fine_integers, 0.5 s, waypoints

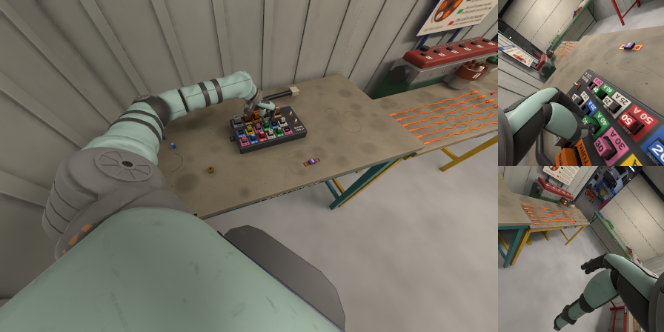R 356 -473 358, 0 0 -100, 91 -42 0, 81, tips 13 -10 103, 18 89 104, 3 90 105. L 553 301 70, 1 0 -100, -78 63 0, 5, tips 14 -25 105, 13 -48 106, 5 -38 53. Base. Camera 78 41 556, 43 33 -84, 57 -82 -3
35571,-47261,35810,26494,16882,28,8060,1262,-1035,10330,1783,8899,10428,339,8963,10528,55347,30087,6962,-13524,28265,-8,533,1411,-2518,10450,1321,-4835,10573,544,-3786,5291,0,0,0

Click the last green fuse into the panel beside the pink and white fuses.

35626,-47196,35826,26461,16860,85,8060,1259,-1032,10331,1784,8896,10429,338,8961,10529,55347,30087,5362,-13524,28279,7,0,1782,-5871,8731,2045,-1573,8643,542,-3790,5284,-6,24,-6
